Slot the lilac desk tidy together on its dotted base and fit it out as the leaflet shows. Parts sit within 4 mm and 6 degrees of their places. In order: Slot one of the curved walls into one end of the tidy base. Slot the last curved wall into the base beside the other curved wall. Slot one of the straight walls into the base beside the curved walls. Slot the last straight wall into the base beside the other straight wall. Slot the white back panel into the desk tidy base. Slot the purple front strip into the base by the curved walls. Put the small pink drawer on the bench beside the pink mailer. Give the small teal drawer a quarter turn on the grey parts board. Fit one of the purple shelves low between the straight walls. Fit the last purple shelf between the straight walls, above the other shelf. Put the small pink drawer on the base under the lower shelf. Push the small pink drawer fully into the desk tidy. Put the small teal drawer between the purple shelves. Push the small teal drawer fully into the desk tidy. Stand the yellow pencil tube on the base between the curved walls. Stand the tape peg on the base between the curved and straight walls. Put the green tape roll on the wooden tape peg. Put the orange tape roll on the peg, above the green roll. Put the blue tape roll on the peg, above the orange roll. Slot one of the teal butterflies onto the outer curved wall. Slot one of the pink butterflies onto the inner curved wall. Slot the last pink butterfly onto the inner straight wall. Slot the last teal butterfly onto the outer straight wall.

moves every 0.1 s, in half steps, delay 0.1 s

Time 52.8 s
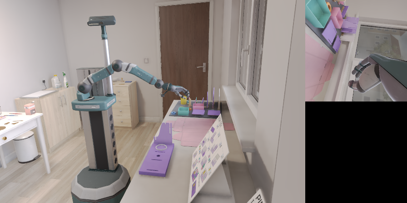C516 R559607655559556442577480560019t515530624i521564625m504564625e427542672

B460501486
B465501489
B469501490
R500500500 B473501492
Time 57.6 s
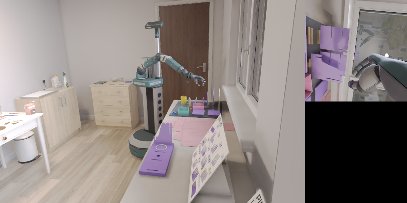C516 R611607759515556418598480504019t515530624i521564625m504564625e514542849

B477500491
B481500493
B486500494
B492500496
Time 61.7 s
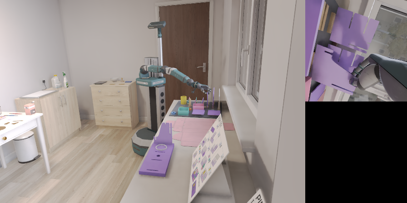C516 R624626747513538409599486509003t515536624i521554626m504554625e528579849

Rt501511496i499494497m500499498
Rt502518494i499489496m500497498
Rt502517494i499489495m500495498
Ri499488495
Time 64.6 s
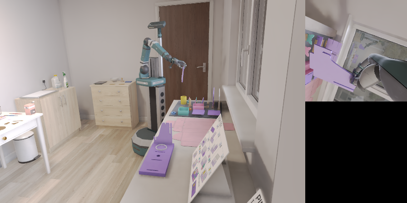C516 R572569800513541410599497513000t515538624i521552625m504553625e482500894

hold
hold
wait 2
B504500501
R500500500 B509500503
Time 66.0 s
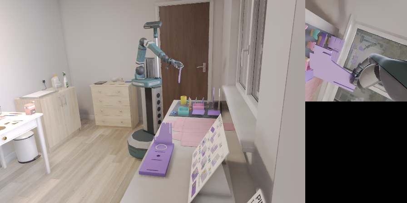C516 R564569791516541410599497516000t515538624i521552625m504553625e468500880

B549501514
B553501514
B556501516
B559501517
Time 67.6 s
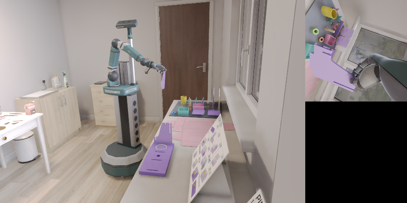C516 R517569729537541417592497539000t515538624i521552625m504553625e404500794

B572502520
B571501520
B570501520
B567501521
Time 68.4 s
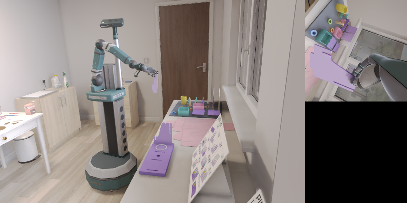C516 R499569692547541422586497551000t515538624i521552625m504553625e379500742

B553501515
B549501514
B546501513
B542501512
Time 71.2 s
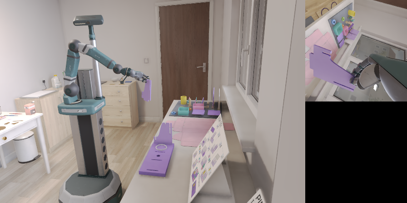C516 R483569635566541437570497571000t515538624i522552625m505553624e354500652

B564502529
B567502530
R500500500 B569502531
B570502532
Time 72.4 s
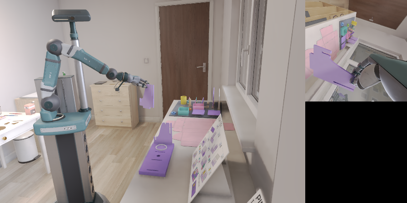C516 R485569588582541459546497589000t515538624i522552625m505553624e357500566

B571503533
B570502532
B568502530
B566502530
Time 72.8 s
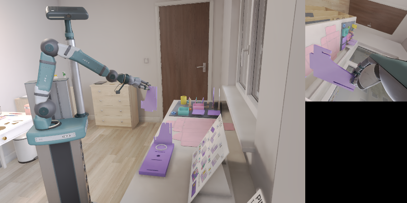C516 R489569572585541468537497593000t515538624i522552625m505553624e364500537

Rt503517494m500495498 B563502529
B561502527
B559502526
B555502524
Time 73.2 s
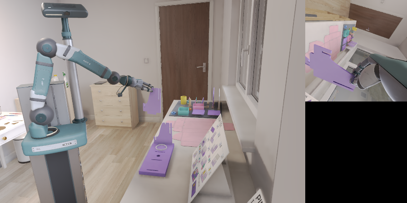C516 R494569559588541476528497596000t516538624i522552625m505553625e373500512

B551501522
B548501520
B545501519
B540501517
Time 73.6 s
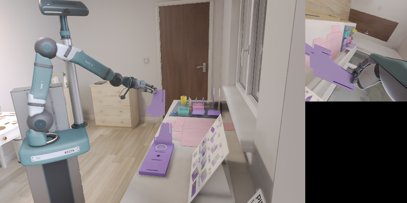C516 R499569548590541483520497598000t516539624i522552625m505553625e381500493

R500500500 B536501515
B532501513
B527500510
B522500507
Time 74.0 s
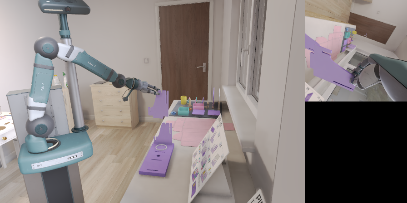C516 R503569541590541487515497599000t516539624i522552625m505553625e388500479

B518500507
B514500507
B509500505
hold
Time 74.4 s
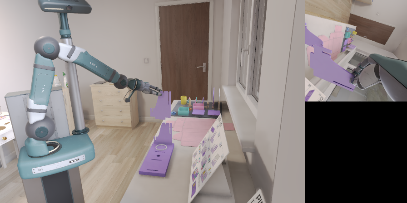C516 R506569536591541489513497599000t516539624i522552625m505553625e392500472

hold
hold
hold
hold
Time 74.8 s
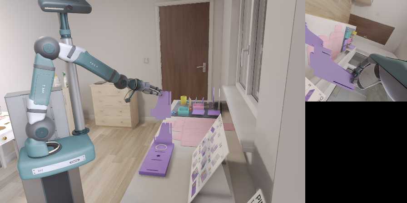C516 R506569536591541489513497599000t516539624i522552625m505553625e393500472

hold
B500500500
B506500500
B517500499
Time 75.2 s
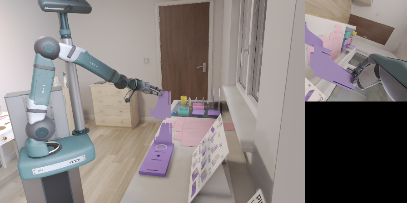C516 R506569536591541490513497599000t516539624i522552625m505553625e393500472

B523500498
B518500497
hold
hold
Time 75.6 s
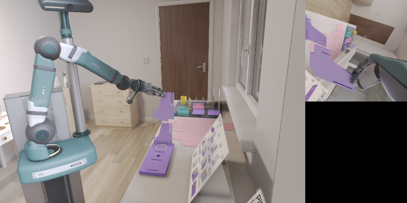C516 R510569529591541490513497599000t516539624i522552625m505553625e396500465

hold
hold
hold
hold
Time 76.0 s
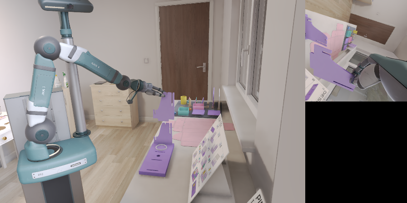C516 R510569529591541489513497599000t516539624i522552625m505553625e396500465

R495522504 B500500500
R491548506503498500500
R487572511504498498500
R484586516505496496500
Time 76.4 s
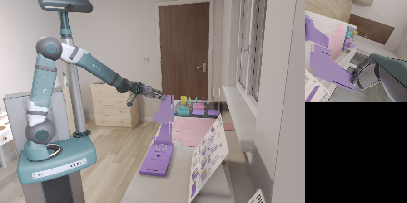C516 R509574530591541490512496599000t516539624i522552625m505553625e398500466

R483592517505496496500
R481594516506496499500
R481596516506496499500
R481594516505496496500
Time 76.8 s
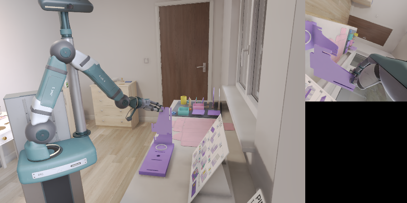C516 R506594533592540494510492599000t516539624i522552625m505553625e409505474

R482594514504496498500
R486586512503498500500
R493570507503498500500
R496552502
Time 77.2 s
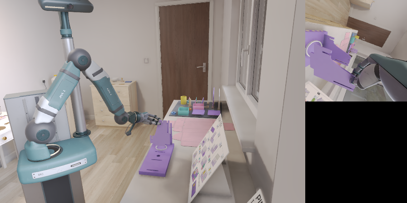C516 R502614536592538497507489599000t516539624i522552625m505553625e421515484

R497530500
hold
hold
hold
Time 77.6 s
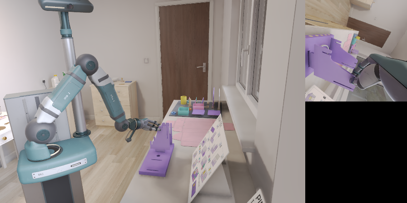C516 R502622537592538498507488599000t516539624i522552625m505553625e425520488

hold
R500502497
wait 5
R501500498
R501500498500500500500
hold
hold
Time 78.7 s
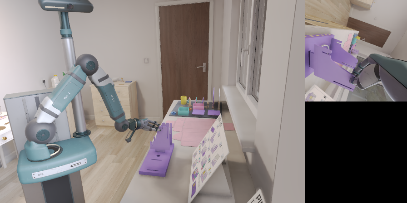C516 R502622536592538498507489599000t516539624i522552625m505553625e425520488

R498502499
R498504499
R500506500
R500506500
R500508500
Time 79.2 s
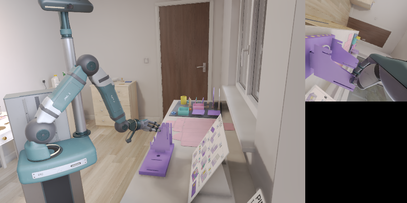C516 R502623536592538498507489599000t516539624i522552625m505553625e426520488

R500510500
R500510500
R498510499498500499500
R498510499
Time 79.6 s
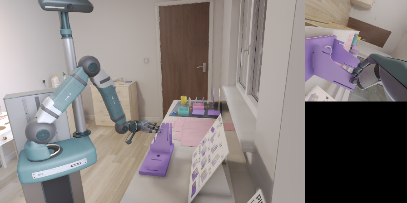C516 R502625536592538498507489599000t516539624i522552625m505553625e427522489

R500510500
R500506500
hold
hold
R500500500500500500500
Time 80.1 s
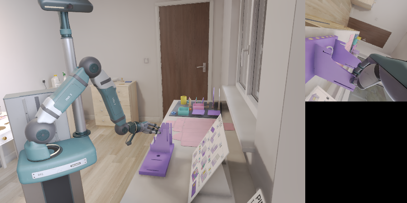C516 R502626536593537498507489599000t515539624i522552625m505553625e428523490

Rt504517493
hold
hold
R500500500
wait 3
Rt502512495i499493497m500496498
Rt501504499i500498499m500499499
Rt500499500i500501500m500501500
Rt500497500i500503500m500504500
Rt500495500i500506500m500506500
Rt500492500i500511500m500508500
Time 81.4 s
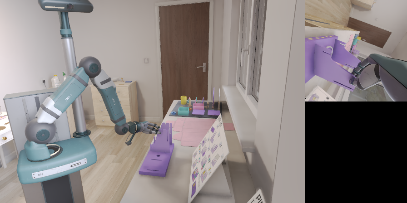C516 R502626536593537498507489599002t515537624i522553625m505554625e428523490

Rt500495500i499508500
hold
Rm499501500
hold
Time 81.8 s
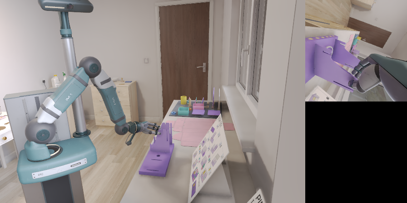C516 R502626536593538498507489599018t515530624i521563625m505563625e428523490

R500496500
R500480500
R500464500
R498458499
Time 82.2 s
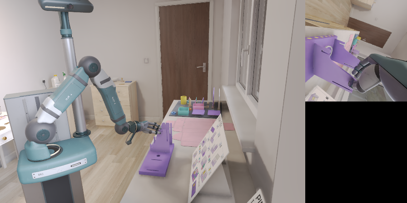C516 R502624536593537498507489599018t515530624i521563625m504563625e427522489

R498462499
R500476500
hold
hold
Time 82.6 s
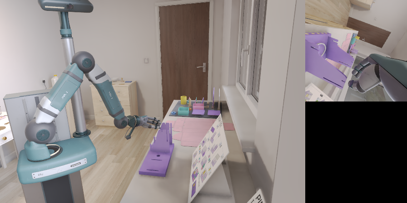C516 R502617536593538498507489599018t515530624i521563625m504563625e422517486

Rt500498500i500502500m500503500
Ri500503500
hold
R501500498499502504500
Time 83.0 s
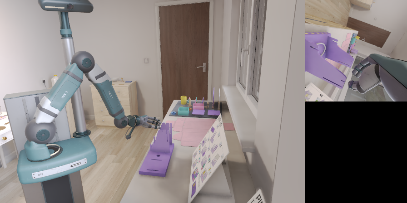C516 R502617536593537498507489599022t515528624i521566625m504565625e422517486

R501500498500502514500t500499500
R502502501499504522500
R503502500498506528500
R501502498497508532500
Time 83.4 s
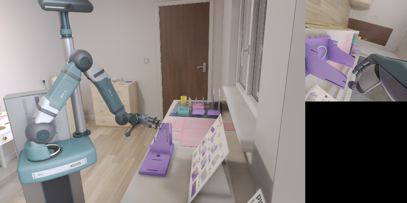C516 R502618536587548495510491599023t515528624i521566625m504566625e421515484

R503500500498508530500
R501512498499508526500
R500526500500506517500
R500530503499502509500
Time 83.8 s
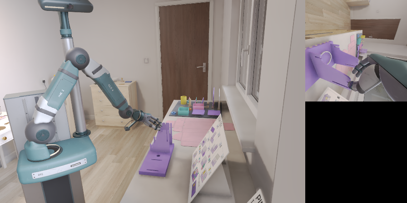C516 R502620535575565490518495598023t515528624i521566625m504566625e418512482

R501524506
R501516506
R500506507
R501500508
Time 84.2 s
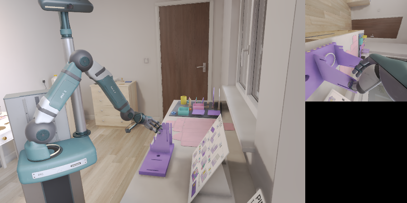C516 R502625536573567489518496598023t515528624i521566625m504566625e421515484

R501500508500498500500
R501500508
R501500508
R500500507
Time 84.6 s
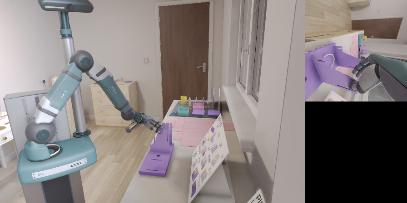C516 R503625538574567490517496598023t515528624i521566625m504566625e421516485

hold
R498498496
R497498490
R498496489
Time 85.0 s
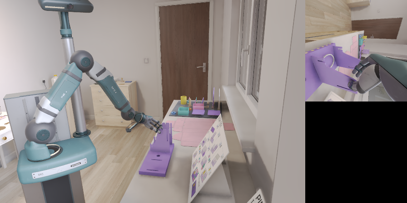C516 R503625539574567490517496598023t515528624i521566625m504566625e421516485

R498494489500502500500
R499482492
R500466497
R498456499
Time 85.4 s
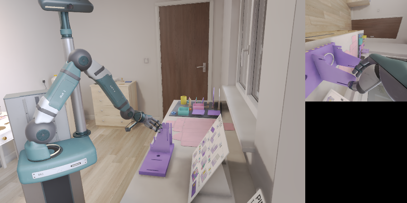C516 R502622537573567489518496598023t515528624i521566625m504566625e420514483

R498458499
R501470498
hold
hold
